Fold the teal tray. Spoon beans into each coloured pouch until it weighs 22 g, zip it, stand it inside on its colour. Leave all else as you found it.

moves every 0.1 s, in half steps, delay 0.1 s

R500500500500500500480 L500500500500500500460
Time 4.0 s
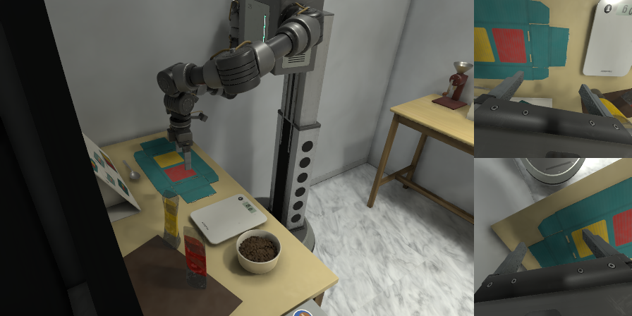C533 R434684592500600500537500407110e487652645 L453665501500600500537500407110e499573468

R499494487498498504500 L503494503501516501460
R496486466498494510500 L507484510503542503460
R490474436496486520500 L515472519503566506460e509464489
R487462412496480528500 L523462525503578506471e510452488
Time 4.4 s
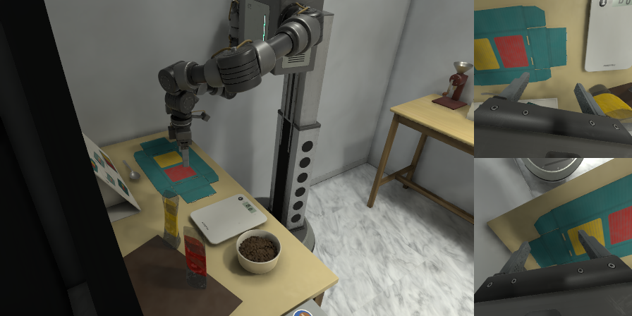C533 R434682588496600499540501408090e486651644 L454663502499600501520501402082e500572468

R485452395494474535500 L531452531504582507500e512448486
R484446390494470535500 L538446536505580506500
R483440389494466535500 L545438540505580506500
R481436390495464537500 L549430542504580504500
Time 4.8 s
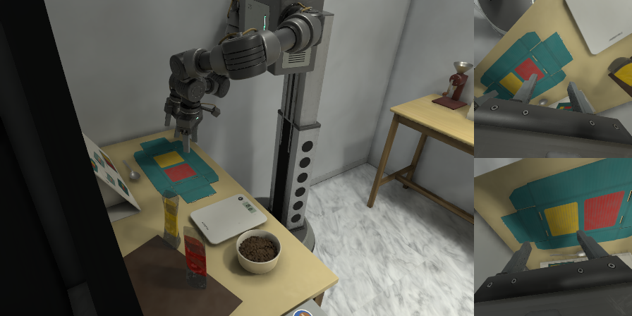C533 R431672568474596493555509417090e476647639 L460653508496600505466503406060e502563465

R481432393494462538500 L552426545504582507500
R480430394495458539500 L552424545504582507500e517444495
R481424396497454538500 L550424543505582506500e517426498
R481420396498452540500 L548424540505580506500e517426501
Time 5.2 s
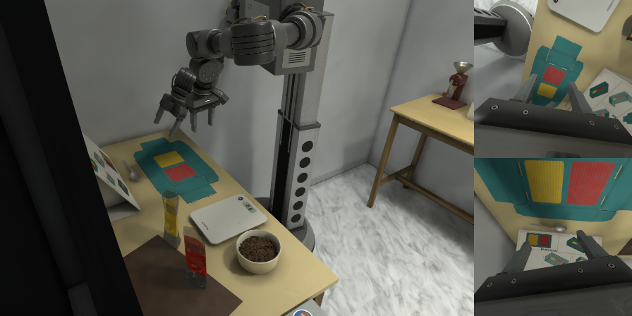C533 R427659546453586481571524434090e463639631 L471639517495599510421502439060e507554462

R479418400498450540500 L541430533505576506500e520446498
R479416400501448543500 L534440526504572504500e519456497
R480412404502444541500 L521460514504552502500
R480408404505442541500 L508480506503526500500
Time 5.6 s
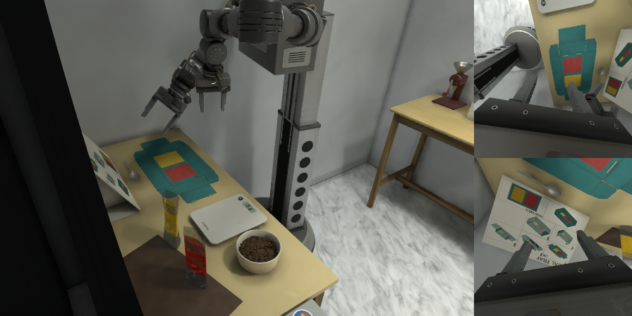C533 R423643526440571463579546460090e452626622 L478626523497599515401500486060e510542462

R479406408505438541500
R482406411506438543500
R484416426505444538500
R489432443504456531500
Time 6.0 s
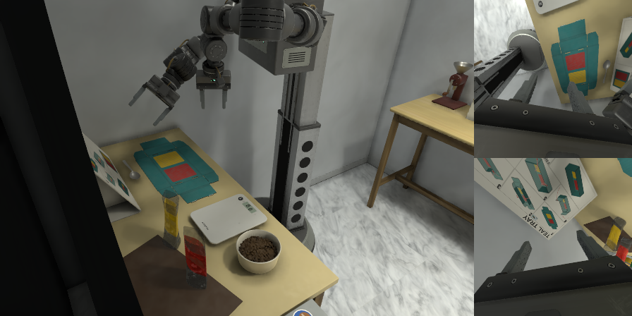C533 R419625508442556441572569494090e442612616 L479624523499599516400500492060e511540462

R492456467503470519500
R498478486
hold
hold
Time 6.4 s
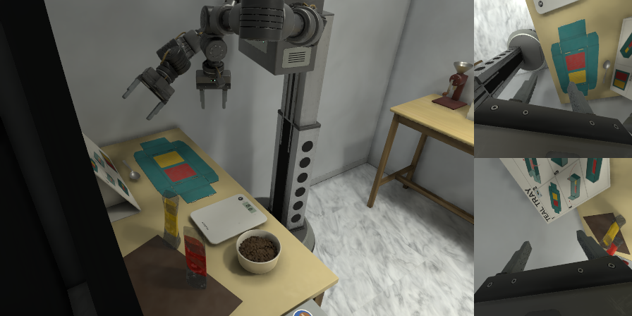C533 R418618502447551432564577508090e438603614 L479624523499599516400500492060e511540462

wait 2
B500500504
B500500511
B500500519
B500500526
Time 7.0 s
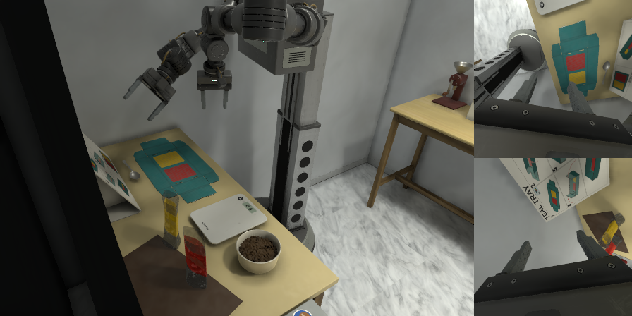C533 R420618500448551431564576509090e438603613 L480624522498599516400500490060e513540462

R503500497 B500500534
B500500541
L503500500 B500500547
L503500500 B500500553
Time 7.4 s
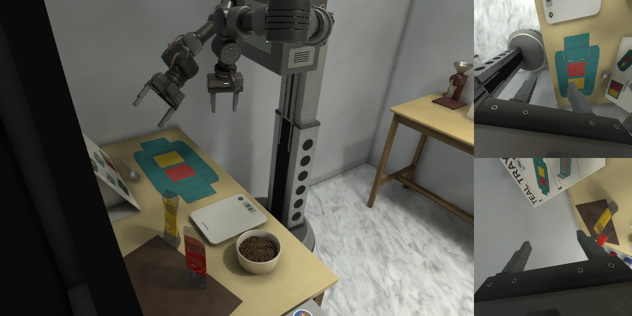C533 R432618488455551427563576515090e438603603 L490624516497599516402500480060e527540459

R503500500 B500500560
B500500565
B500500571
R501498499 B500500574
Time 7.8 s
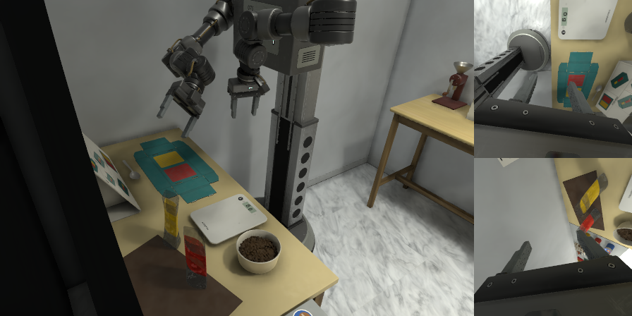C533 R455618470469551420559576526090e441603585 L507624507494599515407500463060e552540458

R501498499 L503500500 B500500578
R501498501499498501500 B500500581
B500500584
R501500501 B500500586
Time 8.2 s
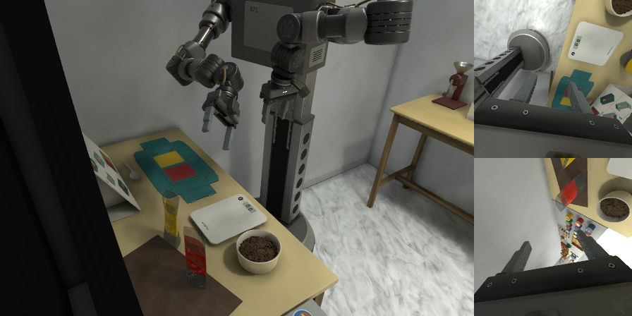C533 R489618452488551415551577538090e449603562 L532624501491599514417500444060e586540463

B500500589
B500500591
R501498501 B500500590
L501498501 B500500589
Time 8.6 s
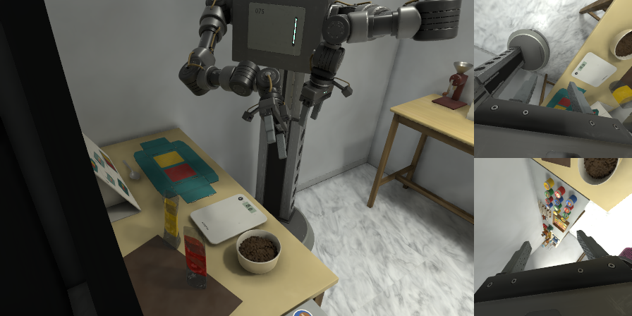C533 R531618443510551414540577550090e464603539 L560624500488599511434500425060e621540477

B500500587
B500500586
B500500584
B500500581
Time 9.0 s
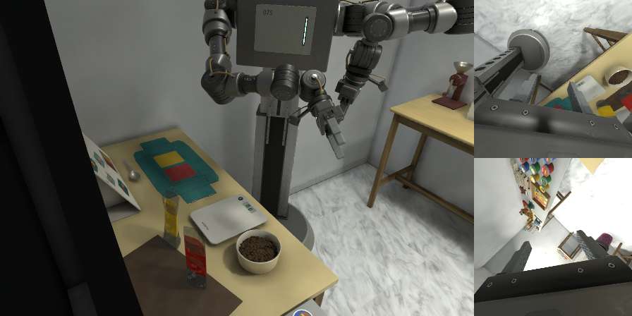C533 R573618444531551419526577558090e485603521 L587624507485599507455500411060e652540500

B500500577
B500500572
L497500500 B500500568
B500500563
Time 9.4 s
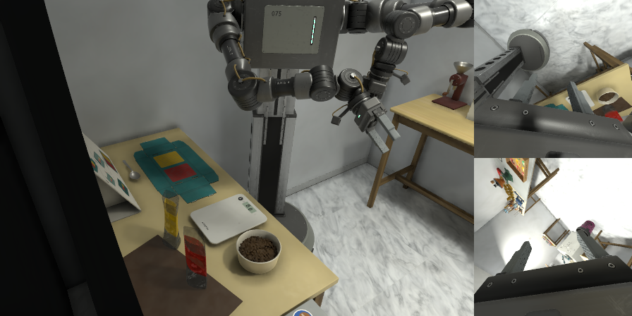C533 R609618454547551428513577563090e506603509 L608624518484599504475500403060e674540526

R497498500 B500500557
B500500551
B500500544
R497500500 B500500537
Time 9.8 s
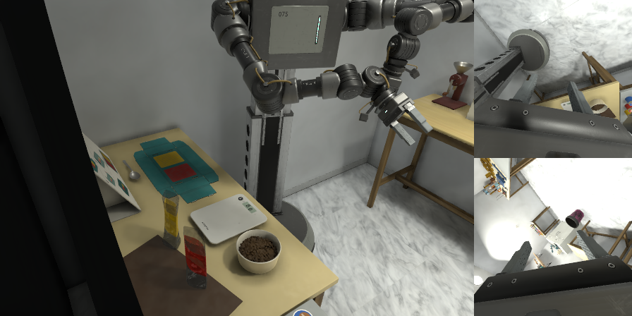C533 R633618466558551436503577564090e524603504 L622624529484599501491500400060e687540549

R496500498 B500500531
L496498498 B500500524
B500500516
R496500498500502500500 B500500508
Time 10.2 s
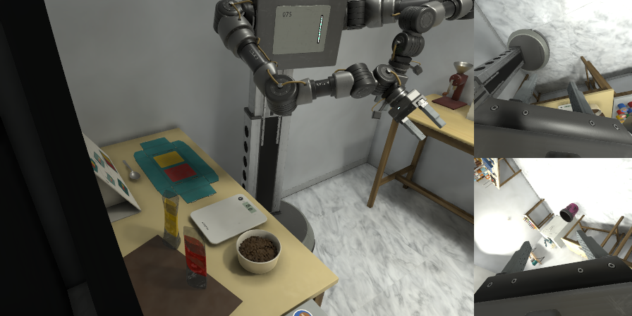C533 R644618473563551441498577564090e533603502 L628624536483599500499500400060e692540562

L499500499 B503500502
B512500500
B524500500
B537500500
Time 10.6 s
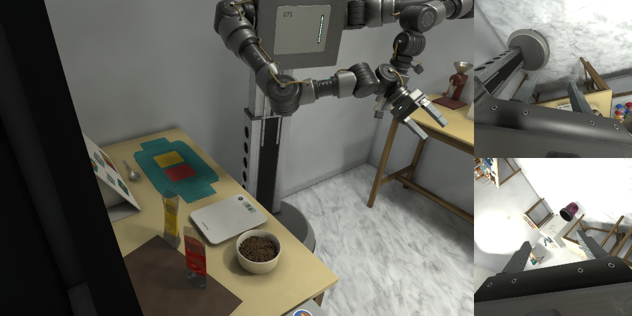C533 R646617472564550441498577564090e535603500 L629624534484599499500499400060e693540562

B548500500
B557500500
B562500500
B567500500
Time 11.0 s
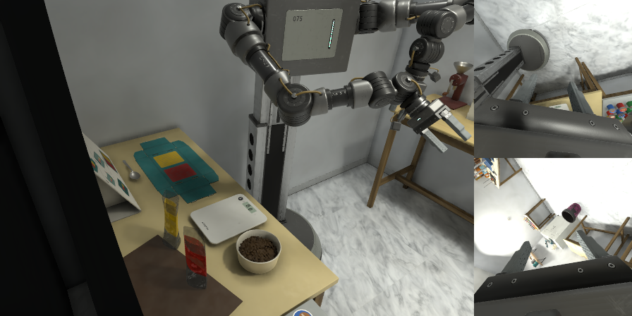C533 R652618452563551441498577564090e541603483 L636624514484599500500500400060e698540545

B568500500
B567500500
B564500500
B558500500
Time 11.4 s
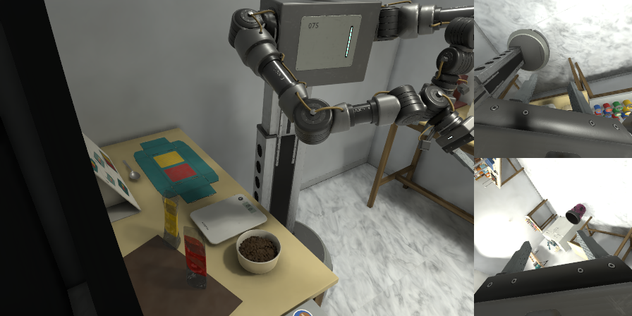C533 R661618425563551442498577564090e549603457 L644624488484599500500500400060e707540519

B549500500
B539500500
B528500500
B515500500
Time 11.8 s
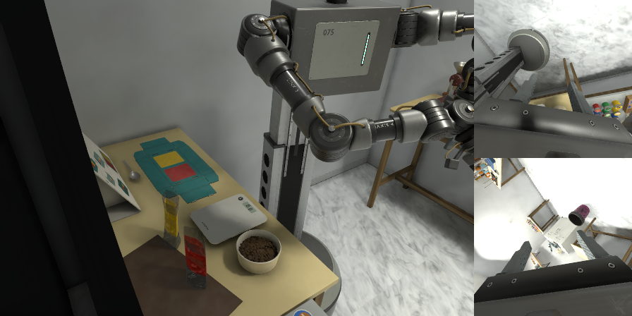C533 R667618406563551442497577564090e556603436 L651625469483599500500500400060e713540498

B505500499
B500500495
B499500488
B499500481
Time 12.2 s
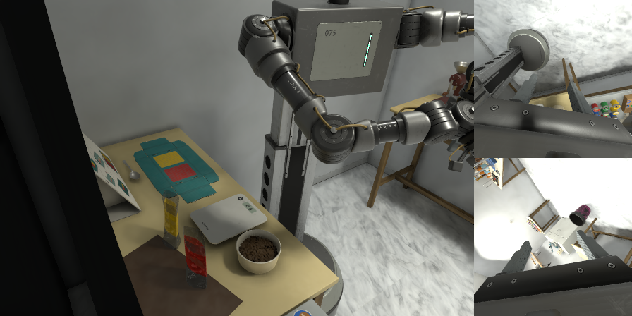C533 R666618405563551441498577564090e557603433 L651624467484599500500500400060e714540494

B500500475
R497502494 L497502494 B500500469
R497500497 L497500497 B500500463
R497498500 B500500457
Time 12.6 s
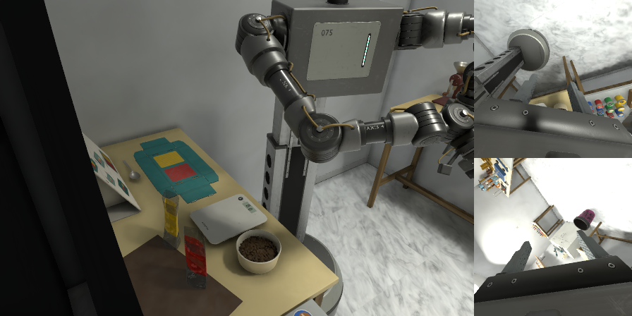C533 R655618397558551436503577564090e549603434 L645625460484599501492500400060e711540485

B500500452
R497500500 B500500446
B500500441
B500500437
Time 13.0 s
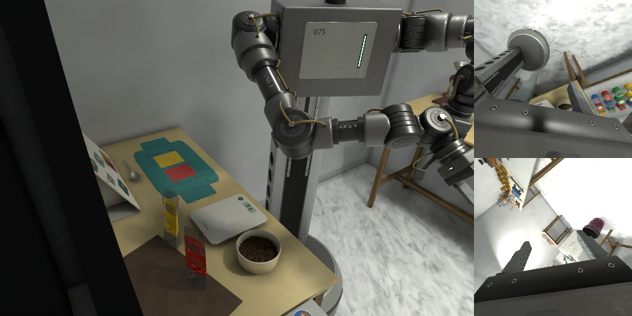C533 R634618386549551429512577563090e535603438 L632624451484599503478500402060e702540466

L497500500 B500500432
B500500429
R497498503 B500500425
B500500421
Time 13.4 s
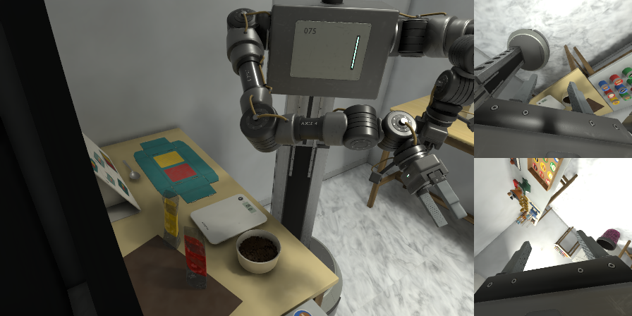C533 R602618377534551421524577559090e516603446 L613624440485599507459500409060e685540442

L500500500500502500500 B500500419
B500500415
L499500501 B500500413
R499498501 B500500411
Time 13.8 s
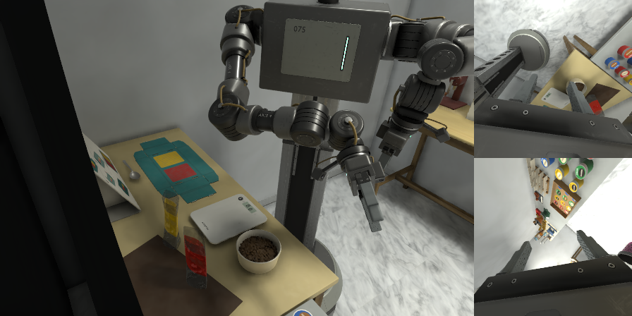C533 R562618374514551415537577552090e495603461 L588624432487599510438500421060e659540418

B500500410
L499498501 B500500409
B500500409
B500500409
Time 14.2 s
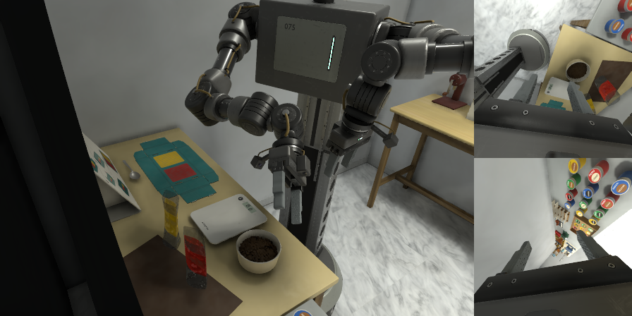C533 R519618381492551414549577541090e477603482 L559624431490599513420500440060e624540400

B500500410
B500500411
B500500411
B500500414
